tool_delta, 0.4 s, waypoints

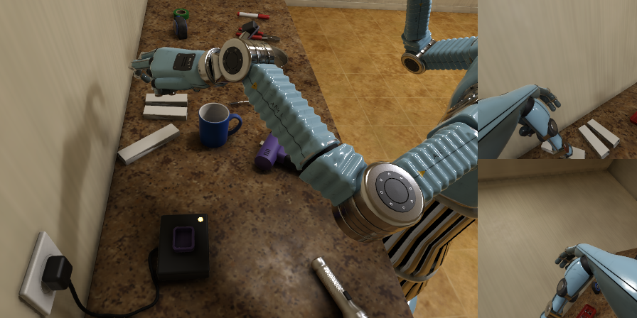R 273 281 909, -71 17 -68, -70 -30 65, 108, tips 16 23 126, 25 155 127, 7 155 127, -11 156 122, -28 156 103. L -110 437 597, 4 88 47, 98 7 -20, 92, tips 16 -37 128, 26 -145 128, 7 -145 127, -10 -63 72, -21 -61 64. Camera 655, 6 75 66, 100 -8 0

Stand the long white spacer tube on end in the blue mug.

R500500500 L491492544496471525478t500493500i500517500m500516500r500500500l501500500
